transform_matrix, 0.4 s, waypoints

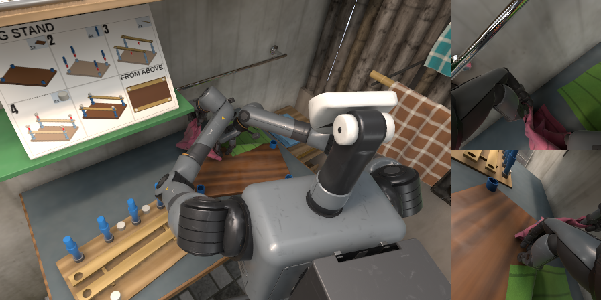R 616 35 834, 1 0 -100, 4 100 0, 10, tips 19 33 123, 25 60 124, 6 61 125, -14 60 121. L 717 126 940, 7 3 -100, -94 -34 -7, 0, tips 8 -32 122, 23 -39 120, 6 -47 125, -13 -48 121. Base. Camera -217 283 1730, 67 -20 -71, -23 -97 7
right matrix: -0.999 0.042 0.015 0.616 0.042 0.999 -0.004 0.035 -0.015 -0.003 -1.000 0.834; gripper: 0.010; thumb: 0.019 0.033 0.123; index: 0.025 0.060 0.124; middle: 0.006 0.061 0.125; ring: -0.014 0.060 0.121
left matrix: 0.339 -0.938 0.067 0.717 -0.941 -0.337 0.034 0.126 -0.009 -0.075 -0.997 0.940; gripper: 0.000; thumb: 0.008 -0.032 0.122; index: 0.023 -0.039 0.120; middle: 0.006 -0.047 0.125; ring: -0.013 -0.048 0.121
base: 0.000 0.000 0.000

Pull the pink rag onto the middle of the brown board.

right matrix: -0.999 0.043 0.001 0.611 0.043 0.999 -0.007 0.034 -0.001 -0.007 -1.000 0.814; gripper: 0.009; thumb: 0.023 0.037 0.124; index: 0.025 0.065 0.126; middle: 0.006 0.060 0.125
left matrix: 0.336 -0.939 0.079 0.724 -0.942 -0.335 0.029 0.122 -0.001 -0.084 -0.996 0.949; thumb: 0.020 -0.060 0.112; index: 0.022 -0.031 0.116; middle: 0.006 -0.038 0.120
